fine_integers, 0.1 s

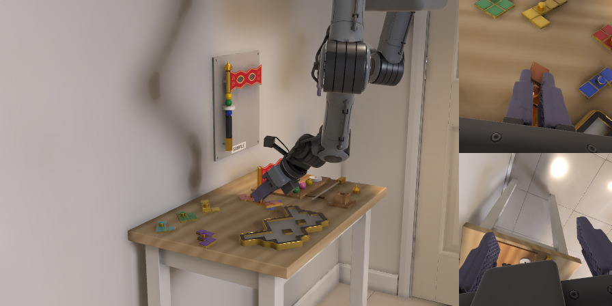R 364 -478 1006, 2 8 -100, -85 -53 -6, 94. L 276 231 837, 73 -9 -67, -12 -99 -1, 13. Base. Camera -472 1593 1333, 51 -83 -24, -85 -52 -1
36432,-47764,100647,-26806,14792,372,9400,27629,23094,83723,28288,-1776,12511,1254,0,0,0

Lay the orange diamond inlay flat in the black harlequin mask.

36436,-47786,100658,-26811,14789,358,9400,26896,22684,83723,27474,-4029,12160,0,-12,6,0
